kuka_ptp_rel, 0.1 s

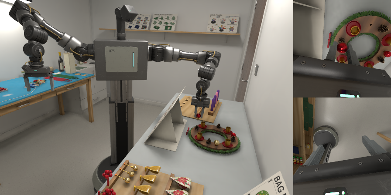R joints -13 129 5 133 -56 20 146, 344 -452 314, 0 0 -100, 0 -100 0, 110. L joints 82 75 -96 115 -78 -7 101, 380 482 125, 0 0 -100, 49 87 0, 28. Torso joints 836. Base. Camera 1397 -43 645, -92 16 -35, 16 99 3

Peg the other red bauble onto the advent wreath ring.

R: PTP_REL {A1 0.12, A2 0.01, A3 0.01, A4 0.18, A5 -0.01, A6 -0.03, A7 0.14}
L: PTP_REL {A1 -0.95, A2 -2.94, A3 -0.45, A4 -2.82, A5 1.31, A6 -0.51, A7 3.07}
L: GRIP(0.4)
